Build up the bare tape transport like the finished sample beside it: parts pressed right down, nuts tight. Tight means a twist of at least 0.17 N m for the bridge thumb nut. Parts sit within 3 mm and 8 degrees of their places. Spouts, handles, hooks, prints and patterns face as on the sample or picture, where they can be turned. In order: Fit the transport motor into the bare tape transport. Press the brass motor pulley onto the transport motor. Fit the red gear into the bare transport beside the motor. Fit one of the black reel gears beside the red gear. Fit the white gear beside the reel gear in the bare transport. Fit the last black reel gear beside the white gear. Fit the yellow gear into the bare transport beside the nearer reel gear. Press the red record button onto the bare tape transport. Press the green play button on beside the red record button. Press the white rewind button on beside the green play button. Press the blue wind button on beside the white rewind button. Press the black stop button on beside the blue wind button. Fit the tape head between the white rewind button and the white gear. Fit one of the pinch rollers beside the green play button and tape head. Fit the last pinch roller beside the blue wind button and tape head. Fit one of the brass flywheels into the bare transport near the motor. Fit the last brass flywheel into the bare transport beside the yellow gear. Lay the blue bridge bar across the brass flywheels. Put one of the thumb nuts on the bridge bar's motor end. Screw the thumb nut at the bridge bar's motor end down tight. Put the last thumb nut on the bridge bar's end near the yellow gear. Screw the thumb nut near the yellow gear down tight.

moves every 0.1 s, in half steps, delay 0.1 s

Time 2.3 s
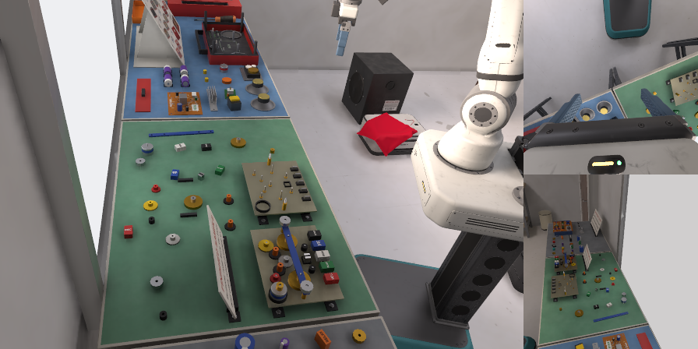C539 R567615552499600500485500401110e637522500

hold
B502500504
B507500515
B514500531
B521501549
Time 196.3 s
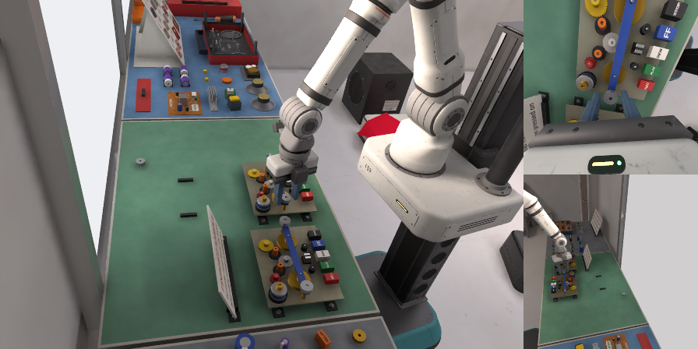C539 R528668436501600500583500555037e575531457

R500500500500390500500
R500500500500390500500
R500498500498390501500
R500498500499408498500
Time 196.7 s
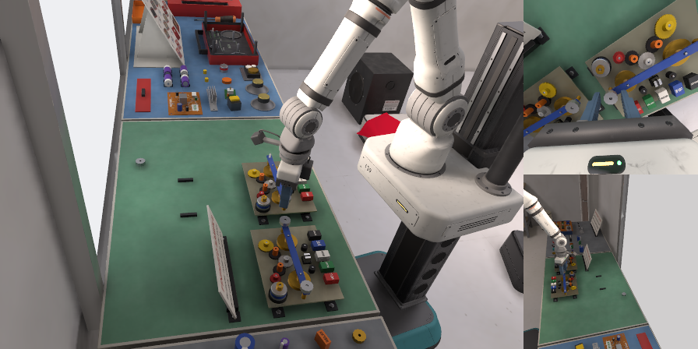C539 R528668436500600501516499599037e575531457

R500500500500450500500
hold
hold
R500498500500500500463
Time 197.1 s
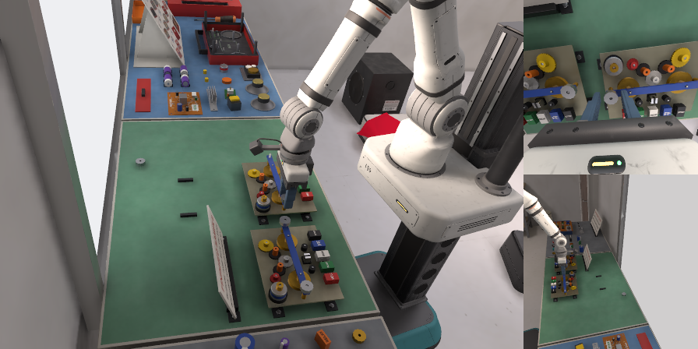C539 R528668436500600501484499599037e575531457

hold
hold
hold
R500500500
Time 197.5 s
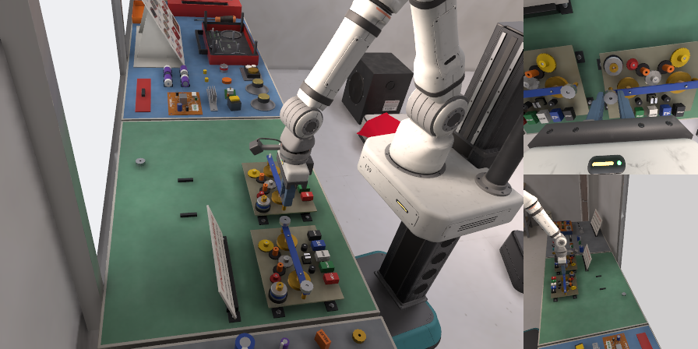C539 R528668436500600501484499599024e575531457

hold
R500500500500518500500
R500500500500560500500
R500500500500594500500
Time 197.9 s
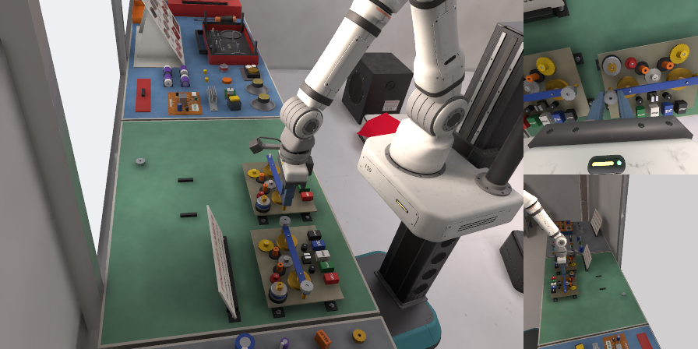C539 R528668436500600501495499600023e575531457

R500500500500608500500
R500500500500610500500
R500500500501610502500
R500500500503608501500
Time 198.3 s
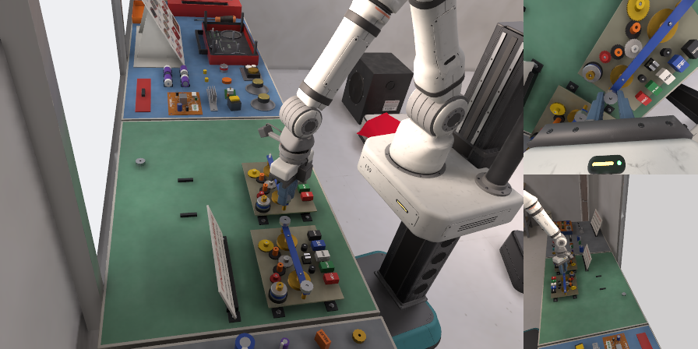C539 R528668436500600500568500573023e575531457

R500500500502608499500
R500500500502610499500
R500500500502610499500
R500500500502610499500
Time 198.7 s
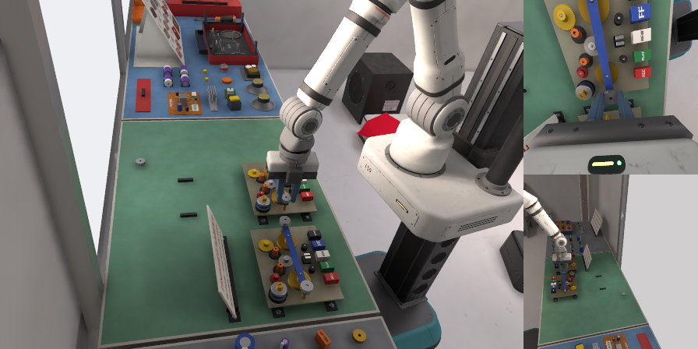C539 R528668436500600500600500500023e575531457

R500500500502610499500
R500500500502610499500
R500500500501610502500
R500500500501608502500
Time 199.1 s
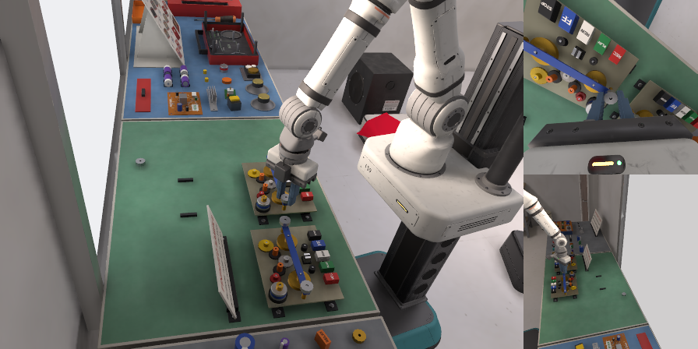C539 R528668436500600500568499427023e574531457

R500500500502608499500
R500500500502610499500
R500500500503610501500
R500500500503610501500
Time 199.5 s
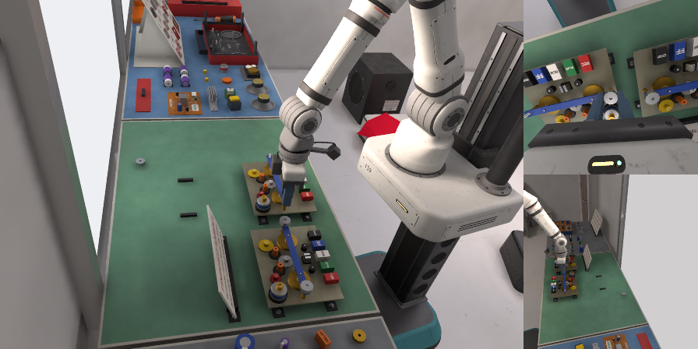C539 R528668436500600499493499400023e574531458

R500500500503610501500
R500500500503610501500
R500500500502608499500
R500500500500608500500
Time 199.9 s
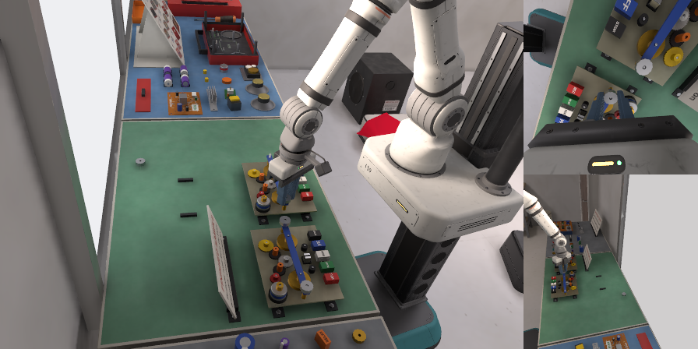C539 R528668436500600500422500438023e575531458

R500500500500610500500
R500500500502610499500
R500500500503610501500
R500500500503610501500
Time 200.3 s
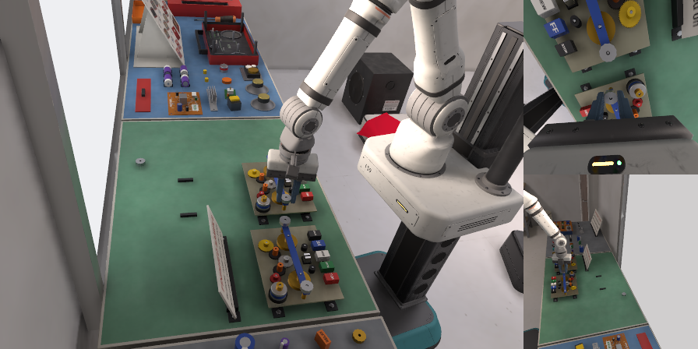C539 R528668436500600500401500514023e575531458

R500500500500610500500
R500500500500592500500
R500500500501550502500
R500500500500516500500
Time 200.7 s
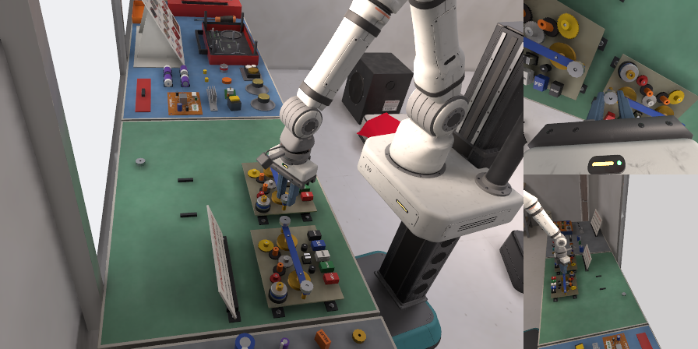C539 R528668436500600500435500576023e575531457

hold
hold
R500500500500500500514
hold
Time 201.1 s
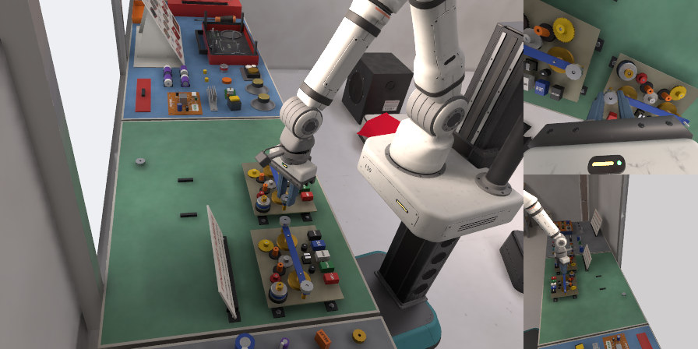C539 R528668436500600500437500578023e575531457

hold
hold
R500500500500482500500
R500500500500440500500
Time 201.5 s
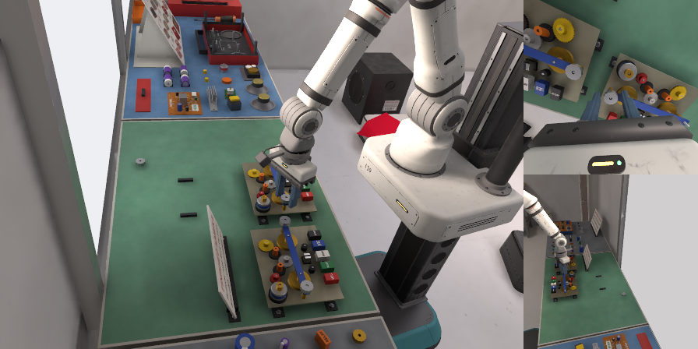C539 R528668436500600500436500577037e575531457

R500500500500406500500
R500500500500392500500
R500500500500390500500
R500500500499390498500
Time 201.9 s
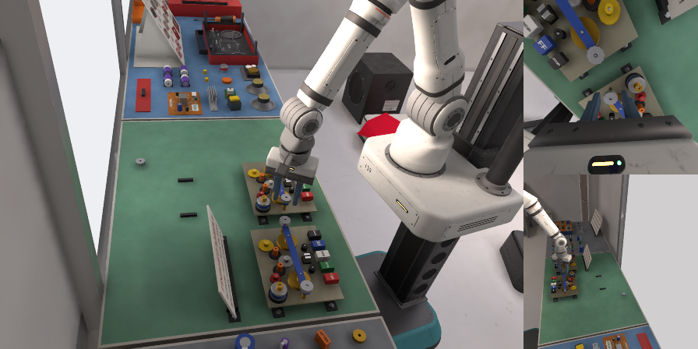C539 R528668436499600500402499518037e575531457

R500498500499392498500
R500498500497392499500
R502500499498390501500
R501500502500390500500
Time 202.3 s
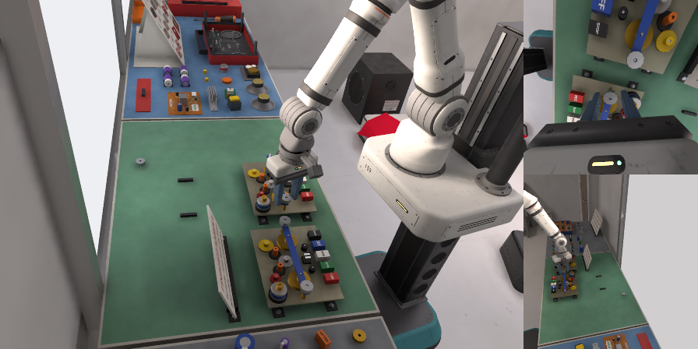C539 R528668436500600499420500441037e575531457

R500500500500390500500
R500500500499390498500
R500500500499392498500
R500500500500392500500
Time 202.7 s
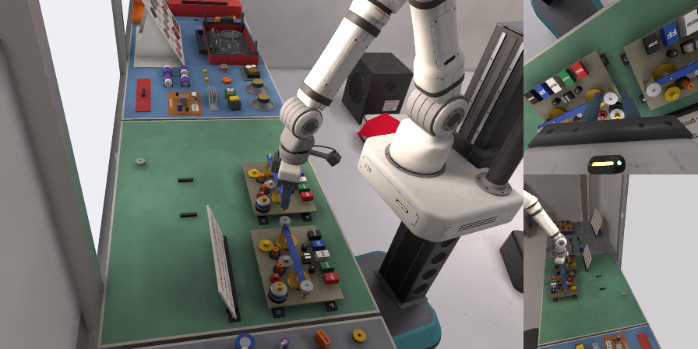C539 R528668436500600500489500401037e574531457

R500500500500390500500
R500498500499390498500
R500498500499390498500
R501500502497390499500
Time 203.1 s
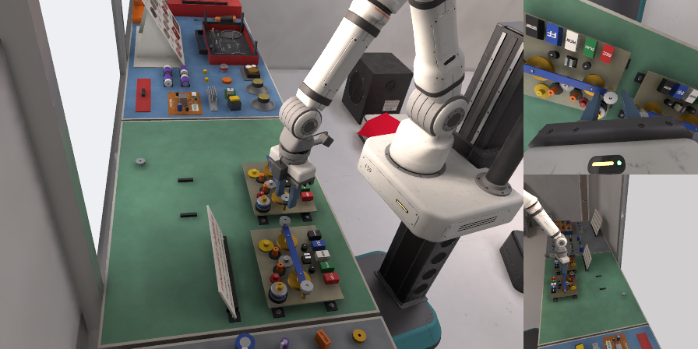C539 R528668436500600500565500424037e574532457

R503500501498390501500
R500500500500392500500
R500500500500392500500
R500500500500390500500
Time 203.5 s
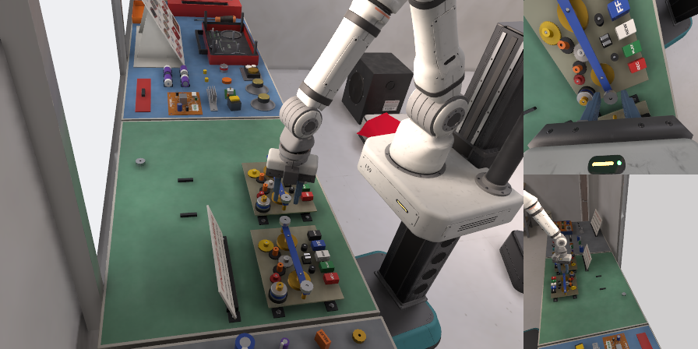C539 R528668436500600500600500496037e574532457

R500500500500390500500
R500500500499390498500
R500500500499390498500
R500498500498392501500
